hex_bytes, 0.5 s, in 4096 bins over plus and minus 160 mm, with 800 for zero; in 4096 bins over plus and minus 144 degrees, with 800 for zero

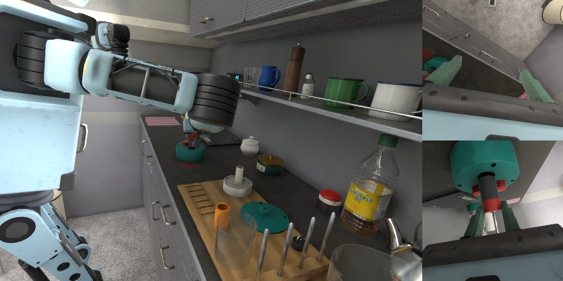R -56 286 909, -22 59 78, -96 0 -27, 32. L -384 115 979, 0 100 0, -66 0 75, 110. Base. Camera 402, 3 32 95, 100 -8 0

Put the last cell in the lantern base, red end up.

86C7FC853800800800CD5800800800800800800000800800800
